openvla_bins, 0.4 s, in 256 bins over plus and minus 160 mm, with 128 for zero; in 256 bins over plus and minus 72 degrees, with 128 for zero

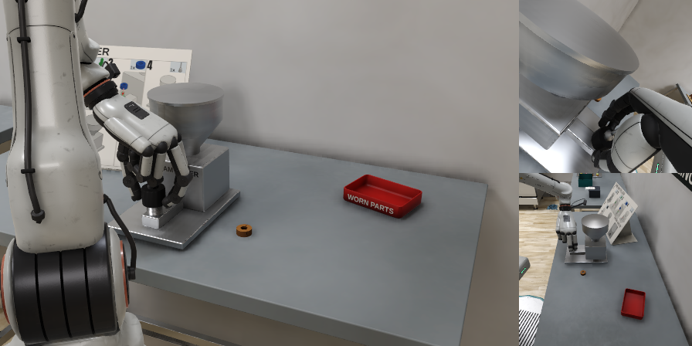R -198 37 1112, -1 92 39, 96 12 -25, 45, tips 19 32 177, 34 99 178, 9 99 178, -15 61 80, -31 59 72. Base. Camera 566, 1 -92 -40

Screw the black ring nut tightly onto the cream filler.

127 128 128 129 54 96 65 130 133 128 128 125 128 128 125 128 129 124 139 128 125 138 128 128 128
